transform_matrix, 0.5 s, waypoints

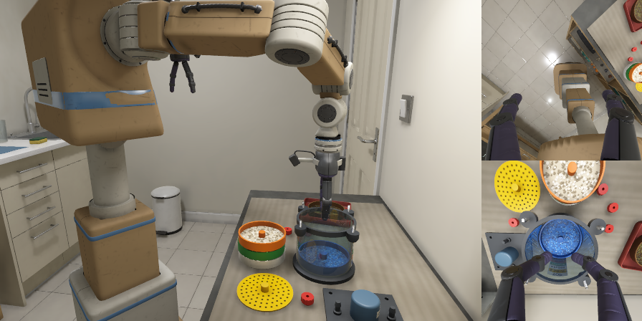R 344 -494 163, 1 0 -100, 79 62 1, 30, tips 0 -23 146, 0 23 147. L 327 117 444, 0 0 -100, 0 -100 0, 126, tips 0 75 146, 0 -74 147. Base. Camera -247 -875 467, 63 73 -25, 76 -65 -2
right matrix: -0.618 0.786 0.007 0.344 0.786 0.618 0.002 -0.494 -0.003 0.006 -1.000 0.163; gripper: 0.030; thumb: 0.000 -0.023 0.146; index: 0.000 0.023 0.147
left matrix: 1.000 0.001 -0.004 0.327 0.001 -1.000 0.001 0.117 -0.004 -0.001 -1.000 0.444; gripper: 0.126; thumb: 0.000 0.075 0.146; index: 0.000 -0.074 0.147
base: 0.000 0.000 0.000

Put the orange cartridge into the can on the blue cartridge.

right matrix: -0.868 0.497 0.000 0.295 0.497 0.868 0.007 -0.412 0.004 0.006 -1.000 0.173; index: 0.000 0.024 0.147
left matrix: 1.000 0.000 -0.003 0.327 0.000 -1.000 0.000 0.117 -0.003 0.000 -1.000 0.444
